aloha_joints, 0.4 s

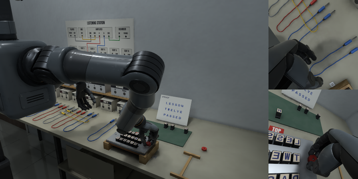R joints 48 88 -101 124 3 -51 119, 451 -324 71, 0 1 -100, 93 -36 0, 15, tips 15 29 123, 25 59 123, 6 63 124, -14 42 56. L joints 14 25 -32 128 39 -114 152, 443 71 176, 9 -71 -70, 8 -70 71, 46, tips 17 -16 124, 26 -79 125, 6 -78 124, -15 -79 121. Torso joints 726. Base. Camera -226 -776 607, 75 59 -31, 61 -79 -1
[0.245, 0.443, -0.553, 2.233, 0.677, -1.986, 2.648, 0.48, 0.017, -0.016, 0.124, 0.026, -0.079, 0.125, 0.006, -0.078, 0.124, -0.015, -0.079, 0.121, 0.831, 1.543, -1.768, 2.168, 0.059, -0.883, 2.073, 0.16, 0.015, 0.029, 0.123, 0.025, 0.059, 0.123, 0.006, 0.063, 0.124, -0.014, 0.042, 0.056, 0.726, 0.000, 0.000, 0.000]

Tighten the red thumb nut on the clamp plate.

[0.245, 0.443, -0.555, 2.234, 0.675, -1.987, 2.651, 0.49, 0.017, -0.015, 0.124, 0.026, -0.079, 0.125, 0.006, -0.078, 0.124, -0.016, -0.078, 0.121, 0.822, 1.485, -1.729, 2.188, 0.180, -1.093, 2.206, 0.00, 0.023, 0.060, 0.111, 0.024, 0.049, 0.119, 0.006, 0.046, 0.117, -0.013, 0.043, 0.056, 0.726, 0.000, 0.000, -0.001]
